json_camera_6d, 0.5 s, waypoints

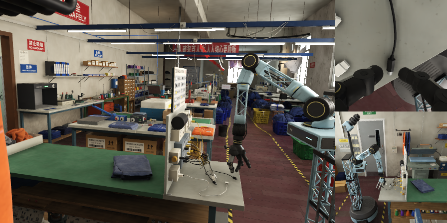R 462 399 1645, -8 99 7, 80 2 60, 22, tips 0 -24 176, 30 125 156, 0 21 178, -30 125 157. Base. Camera 702, 3 -99 -15
{"arm": {"position": [0.462, 0.399, 1.645], "rotation": [-0.599, -0.107, 0.794, 0.797, 0.020, 0.604], "gripper": 0.022, "thumb": [0.000, -0.024, 0.176], "index": [0.030, 0.125, 0.156], "middle": [0.000, 0.021, 0.178], "ring": [-0.030, 0.125, 0.157]}, "base": [0.000, 0.000, 0.000]}

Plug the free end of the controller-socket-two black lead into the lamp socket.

{"arm": {"position": [0.459, 0.443, 1.647], "rotation": [-0.585, -0.099, 0.805, 0.807, 0.024, 0.590], "gripper": 0.022, "thumb": [0.000, -0.024, 0.176], "index": [0.030, 0.124, 0.156], "middle": [0.000, 0.021, 0.178], "ring": [-0.030, 0.125, 0.156]}, "base": [0.000, 0.000, 0.000]}
